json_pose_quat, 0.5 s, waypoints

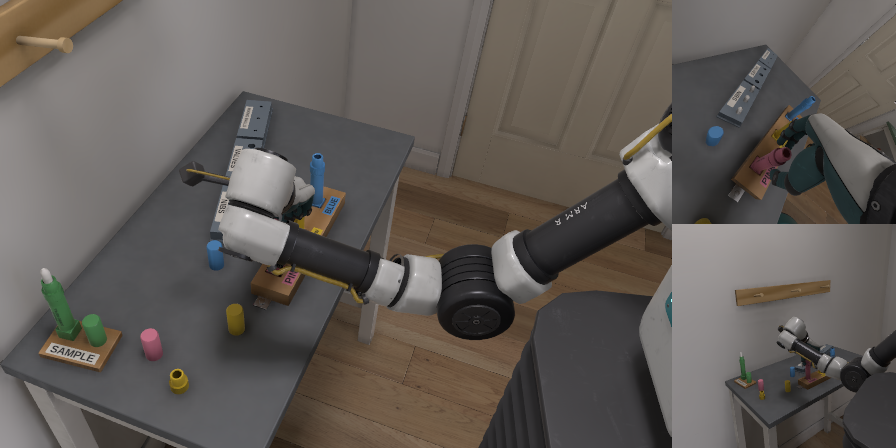R 502 -329 121, 0 0 -100, -11 -99 0, 37, tips 15 21 124, 24 73 126, 6 73 125, -10 41 60, -21 40 55. Base. Camera 377 353 833, 3 -71 -71, -99 -10 5
{"arm": {"position": [0.502, -0.329, 0.121], "rotation": [0.001, 0.998, -0.056, 0.001], "gripper": 0.037, "thumb": [0.015, 0.021, 0.124], "index": [0.024, 0.073, 0.126], "middle": [0.006, 0.073, 0.125], "ring": [-0.010, 0.041, 0.060], "little": [-0.021, 0.040, 0.055]}, "base": [0.000, 0.000, 0.000]}

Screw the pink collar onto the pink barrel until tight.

{"arm": {"position": [0.501, -0.330, 0.121], "rotation": [-0.001, 0.970, 0.244, -0.001], "thumb": [0.015, 0.020, 0.124], "index": [0.024, 0.073, 0.125], "ring": [-0.010, 0.040, 0.066], "little": [-0.022, 0.040, 0.059]}}
